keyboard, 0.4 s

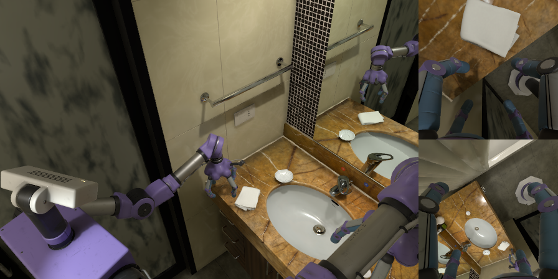R 323 734 367, 0 100 0, -77 0 63, 195, tips 0 -110 179, 109 0 179, 0 109 179, -109 0 179. L -49 1246 1042, 8 99 -7, 68 -10 -72, 116, tips 0 73 179, 62 0 179, 0 -62 179, -62 0 179. Camera 2138, -6 67 74, 100 9 0

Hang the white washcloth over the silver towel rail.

L> d14 s9 k2 e4 l3 x29 thumb 0 -16 0 index -8 0 0 middle 0 8 0 ring 8 0 0
